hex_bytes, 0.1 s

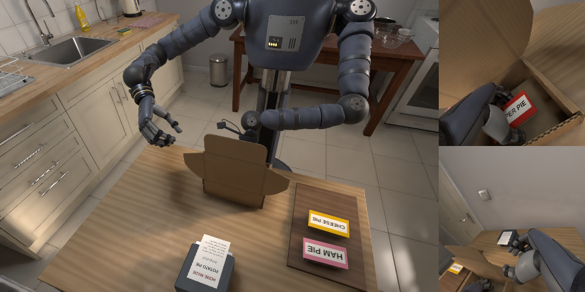R -136 423 501, 77 57 -27, -32 0 -95, 26, tips 15 26 124, 21 68 125, 4 68 125, -12 69 122, -28 70 109. L 54 657 513, 0 100 0, 32 0 95, 68, tips 15 -5 125, 21 -88 125, 4 -88 125, -13 -89 122, -28 -90 109. Camera 680, -1 69 73, 100 1 0

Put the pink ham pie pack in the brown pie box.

800800800800800800B9D8008008008008008008008008008008008008008008007F97FA7698008008004A1800800800800800800800800800800800800800800800
